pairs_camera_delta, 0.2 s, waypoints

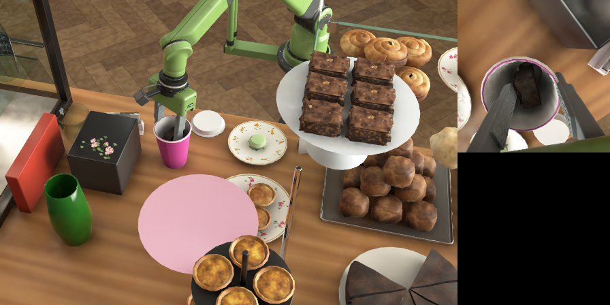R -144 -47 1372, -14 75 65, -77 -49 41, 52. Camera 1094, 3 -66 -75

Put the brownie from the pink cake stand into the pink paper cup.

position x=+0 y=+0 z=+0 rotation rx=+0.1 ry=-0.4 rz=-0.2 grip=-4
